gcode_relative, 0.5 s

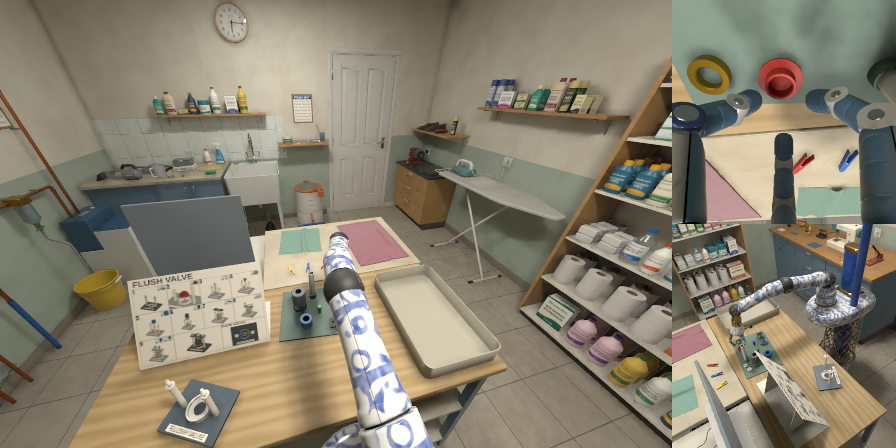R 732 -60 894, 16 -1 -99, 59 80 9, 42, tips 0 -29 146, 25 14 147, -25 14 147. Base. Camera 28 128 1624, 83 -22 -51, -25 -97 0

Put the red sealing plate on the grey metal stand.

G91 G1 X-1.8 Y-2.0 Z-16.1 A0.0 B0.0 C0.0 S42.2
